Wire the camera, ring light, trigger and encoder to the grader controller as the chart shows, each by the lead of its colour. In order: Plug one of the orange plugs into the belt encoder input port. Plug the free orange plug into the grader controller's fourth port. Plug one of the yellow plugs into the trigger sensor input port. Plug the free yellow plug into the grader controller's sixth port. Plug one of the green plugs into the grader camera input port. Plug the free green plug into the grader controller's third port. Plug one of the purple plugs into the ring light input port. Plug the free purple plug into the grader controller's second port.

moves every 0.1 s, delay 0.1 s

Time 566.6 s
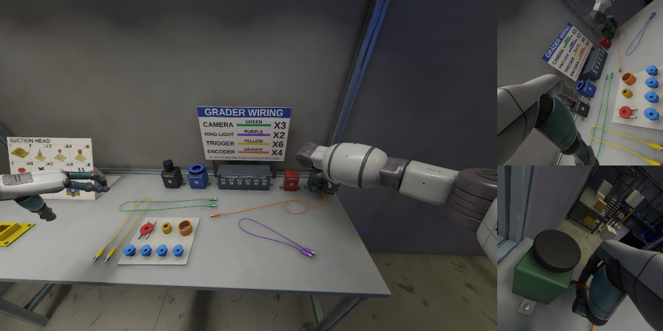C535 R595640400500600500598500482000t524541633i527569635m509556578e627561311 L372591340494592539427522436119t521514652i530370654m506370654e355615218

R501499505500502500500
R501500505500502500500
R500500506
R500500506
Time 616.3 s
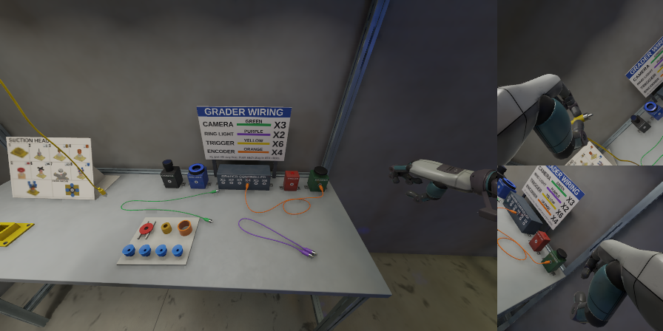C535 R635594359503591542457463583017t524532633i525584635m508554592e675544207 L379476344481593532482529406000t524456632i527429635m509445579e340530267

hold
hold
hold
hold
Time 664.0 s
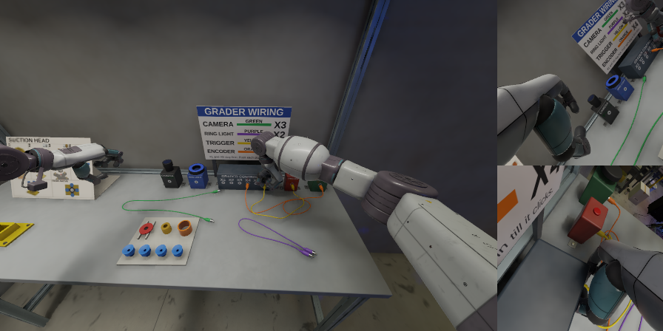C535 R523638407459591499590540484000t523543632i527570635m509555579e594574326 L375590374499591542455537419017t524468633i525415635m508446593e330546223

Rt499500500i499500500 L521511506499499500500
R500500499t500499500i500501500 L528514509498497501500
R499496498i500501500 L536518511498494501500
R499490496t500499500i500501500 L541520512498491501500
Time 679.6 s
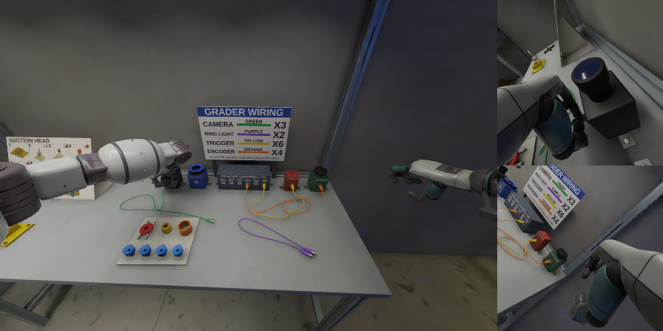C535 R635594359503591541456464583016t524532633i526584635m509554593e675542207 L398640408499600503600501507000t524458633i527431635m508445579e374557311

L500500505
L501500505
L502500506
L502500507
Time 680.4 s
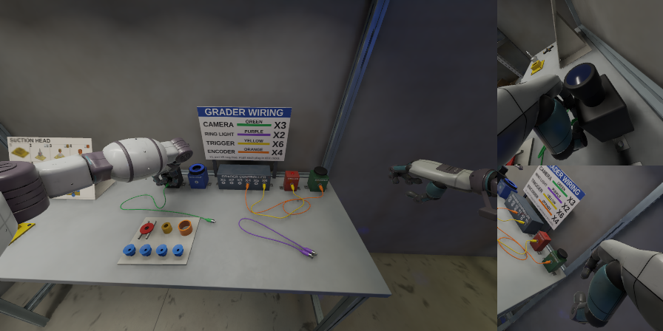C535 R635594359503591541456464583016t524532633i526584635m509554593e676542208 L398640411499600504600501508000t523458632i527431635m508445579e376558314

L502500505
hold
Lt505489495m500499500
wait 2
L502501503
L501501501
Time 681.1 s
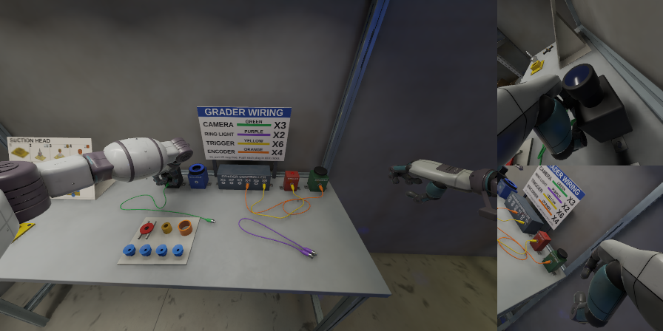C535 R635594359503591541456464583016t524532633i526584635m509554593e676542208 L398640412499600504600501508000t523457632i527430635m508444579e377558314

L501501500e499496500
L501501499
L501500499
hold
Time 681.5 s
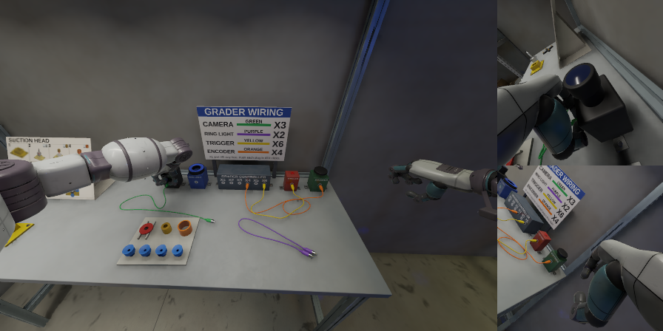C535 R635594359503591541456464583016t524532633i526584635m509554593e676542207 L398640411499600504600501507000t524457632i527431635m508444579e376557313

hold
L500501499
hold
L500501498
hold
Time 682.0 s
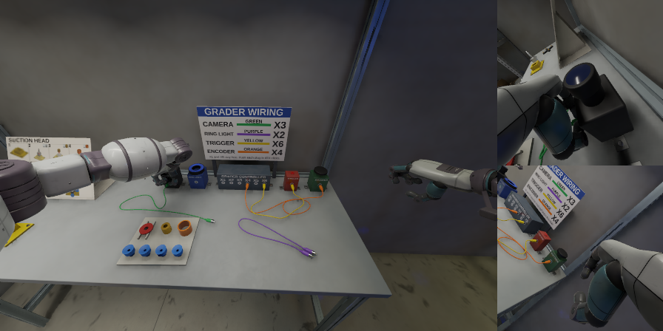C535 R635594359503591541456464583016t524532633i526584635m509554593e676542207 L398640410499600504600501507000t524457632i527431635m508444579e376557313

hold
L500500499
L500500500
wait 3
Lt503491496i502509495
Lt501496498i501504498
Lt500501500i499500500
Li500499500
Li500499500
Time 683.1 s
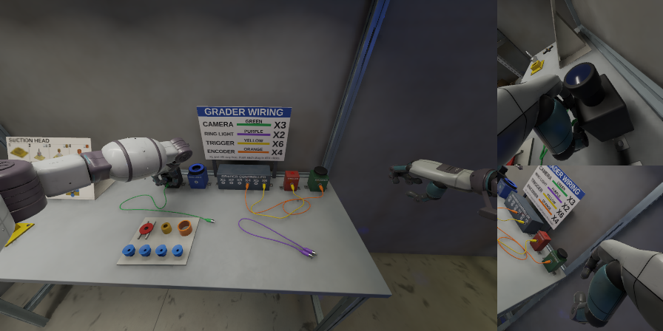C535 R635594359503591541456464583016t524532633i526584635m509554593e676542207 L398640410499600503600501507002t524459633i527430635m508444579e376557313

Lt500501500
Lt500502500i499498500
Lt500506500i499492499m500501503
Lt500511502i498487499m500502508
Lt500508501i499489500m500502509
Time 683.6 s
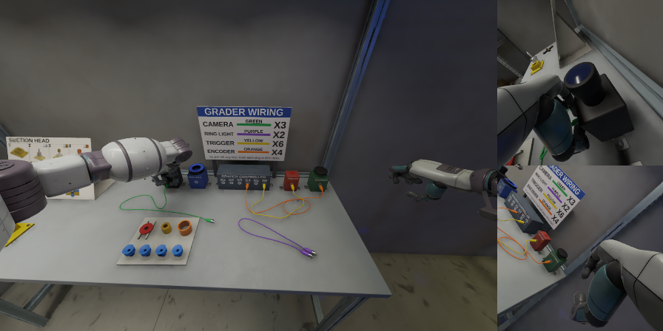C535 R635594359503591541456464583016t524532633i526584635m509554593e676542207 L398640410499600503600501507009t524464633i527424635m508445581e376557313

Lt500503500i499495501m500500509
Lt500499499m500500506
hold
Lt500499500m500500502
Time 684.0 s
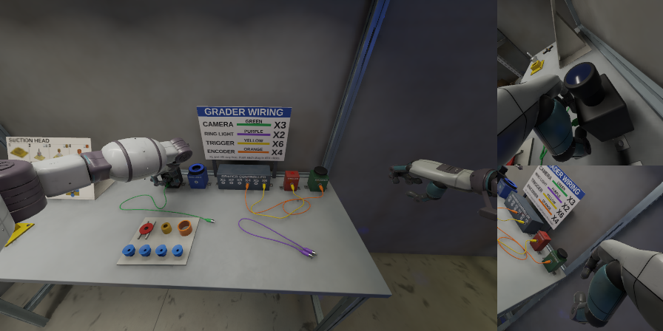C535 R635594359503591541456464583016t524532633i526584635m509554593e676542207 L398640410499600503600501507017t524468633i525416635m508446592e376557313

L500499500
L500495498
L500489496
L503480493
L508472489
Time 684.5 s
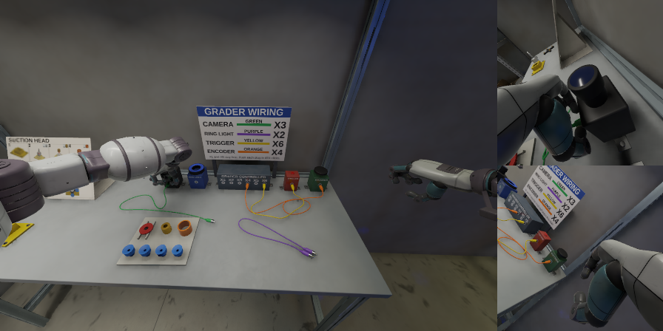C535 R635594359503591541456464583016t524532633i526584635m509554593e676542207 L398638409499600504600501507017t524468633i525416635m508446593e375556312

L518469482503506501500
L527471474507513503500e479484483
L531478471510520504500e476486479
L531483473512523505500e477491478
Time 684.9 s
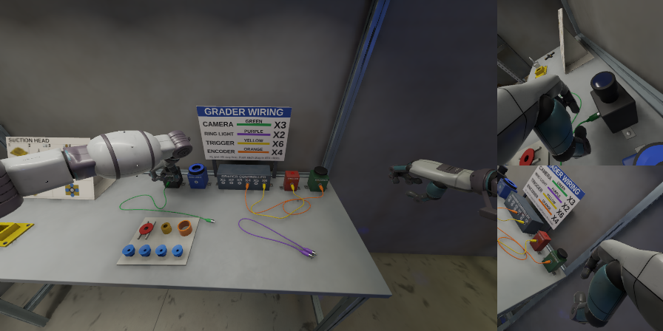C535 R635594359503591541456464583016t524532633i526584635m509554593e676542207 L405626402497600509600503498017t524468633i525416636m508446593e368551307

L529490474512524507500e480496479
L528493477511525507500e483497481
L527496478509526508500e484498482
L527498478508527508500e487500484
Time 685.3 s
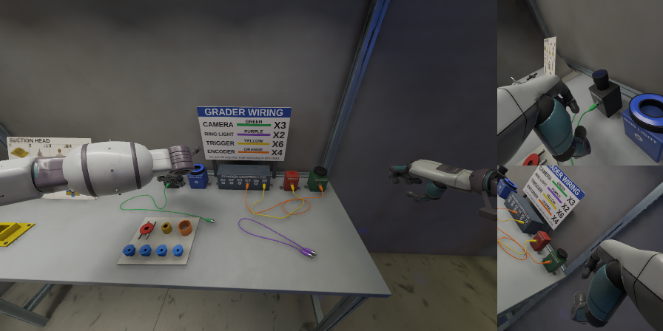C535 R635594359503591541456464582016t524532633i526584635m509554593e676542208 L417620393494596528593516466017t524468633i525416636m508446593e360548299

L527500478506527509500e487499485
L526503478503527509500e489499486
L526505480500527508500e489497486
L525507481497527508500e489496486
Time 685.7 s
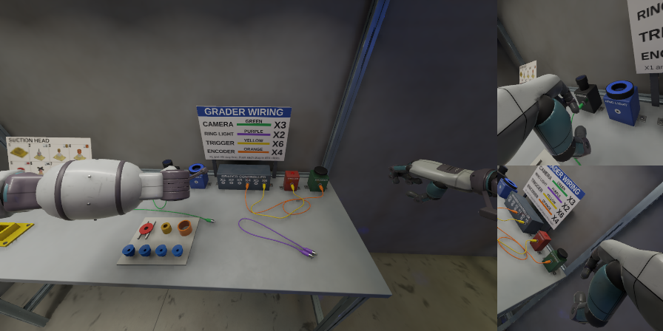C535 R635594359503591541456464583016t524532633i526584635m509554593e676542207 L429619384494592538570531435017t524468633i525416636m508446593e355547293

L525509482494527507500e490495487
L524511482492527506500e492494488
L523513483490527505500
L524515483488527505500
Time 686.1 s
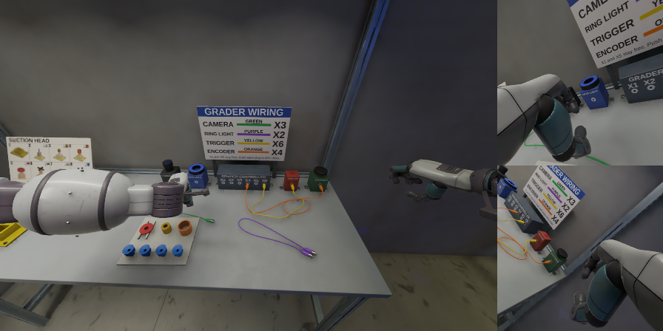C535 R635594359503591541456464583016t524532633i526584635m509554593e676542207 L440623376497594533536532412017t524468633i525416636m508446593e352545288

L524516484487526503500
L524518484486525502500e501491501
L522521486487522501500e503491505
L520523488488519500500
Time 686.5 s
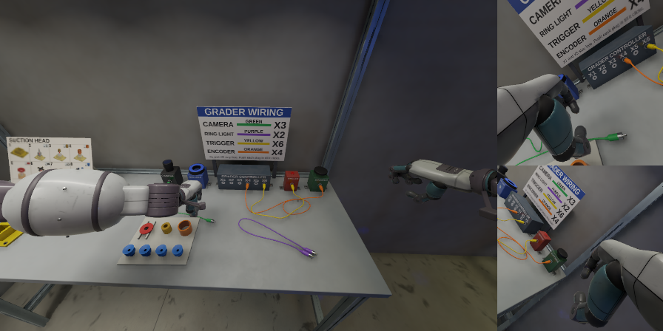C535 R635594359503591541456464583016t524532633i526584635m509554593e676542207 L451630368500599516498516401017t524468633i525416635m508446593e351543287

L514525491491514500500
L508526494494509499500
L504522497496505499500
L502515499
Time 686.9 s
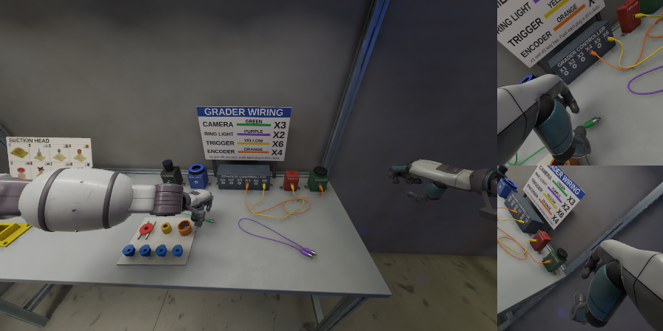C535 R635594359503591541456464583016t524532633i526584635m509554593e675542207 L457640363502600503477503403017t524468633i525416635m508446593e353543291

L500508500
hold
hold
hold
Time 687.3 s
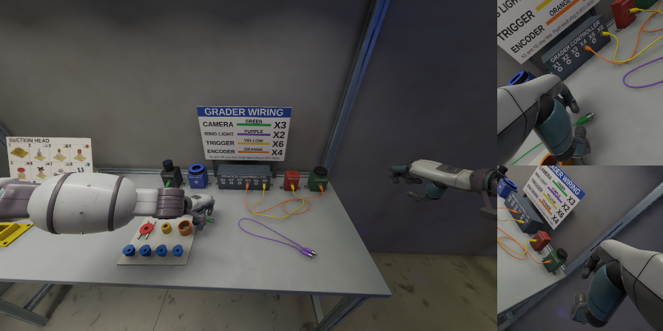C535 R635594359503591541456464583016t524532633i526584635m509554593e676542207 L457644363502600501475502403017t524468633i525416635m508446593e354545292

hold
L501501502
L502502503e504498505
L503503504
L503503504500499500500
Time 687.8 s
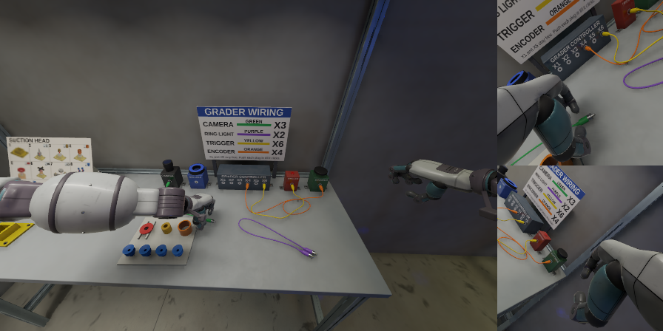C535 R635594359503591541456464583016t524532633i526584635m509554593e676542207 L458645364502600501475502403017t524468633i525416635m508446593e355544293

L502504503
L501504502
L501504502
L501505502
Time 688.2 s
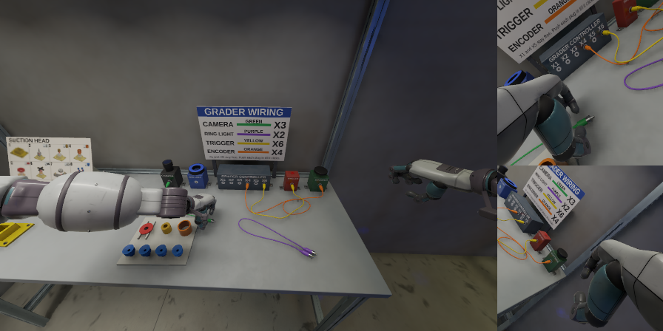C535 R635594359503591541456464583016t524532633i526584635m509554593e675542207 L459646365502600501476502403017t524468633i525416635m508446593e356545294

L501505501
L500505500
L500505500
L500505500
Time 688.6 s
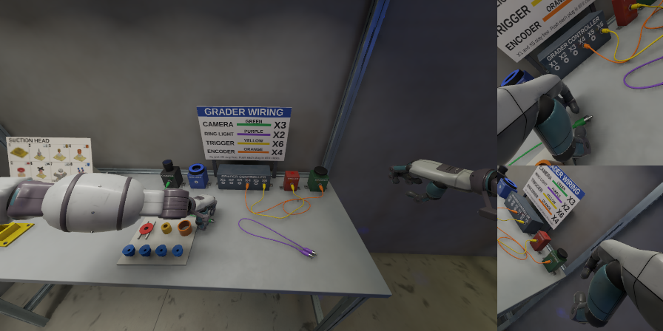C535 R635594359503591541456464583016t524532633i526584635m509554593e675542207 L459648365502600501476502403017t524468633i525416635m508446593e356546295

L500505500
L500505500
L500506500
L500506500
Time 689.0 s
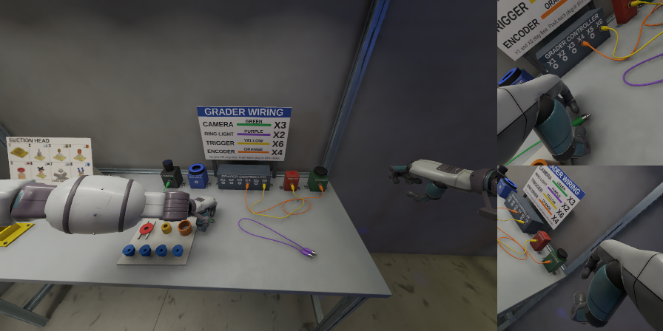C535 R635594359503591541456464583016t524532633i526584635m509554593e676542207 L459650365502600501476502403017t524468633i525416635m508446593e357548295

L500500500
hold
L500500500
hold
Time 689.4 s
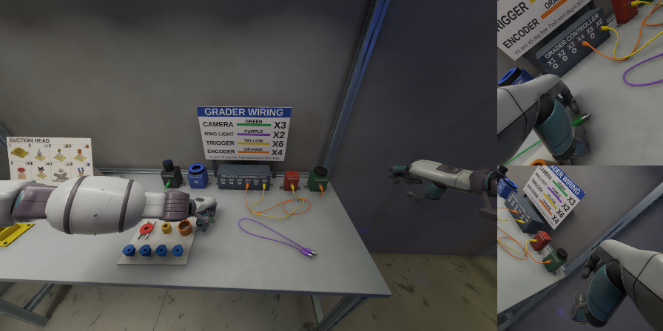C535 R635594359503591541456464583016t524532633i526584635m509554593e676542207 L459651366502600501476502403017t524468633i525416635m508446593e357548295

Li500499500
hold
Lt500498500i500502500
L500500499t500495500i501505500
hold
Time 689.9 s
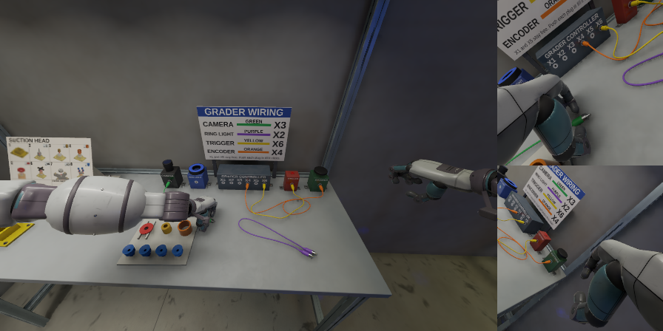C535 R635594359503591541456464583016t524532633i526584635m509554593e676542207 L459651365502600501476502403015t524467633i526417635m508446593e357548295

L499500499i501505500
Li500505500
Lt500499500i500505500
L500501500t500498500i501505500
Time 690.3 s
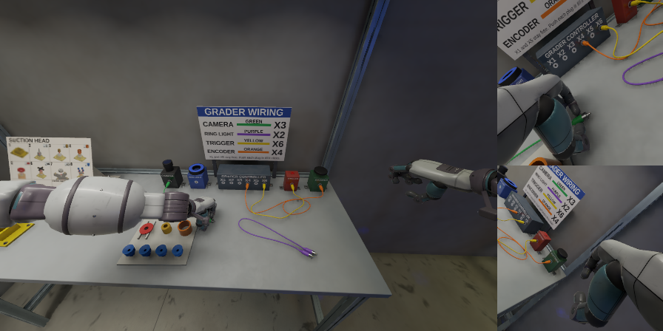C535 R635594359503591541456464583016t524532633i526584635m509554593e676542207 L459651365502600501476502403008t524462633i526424635m508446593e356548295

Lt500497500i501505500
Lt500496500i501505500
Lt500496500i500504500
Lt500499499i500501499
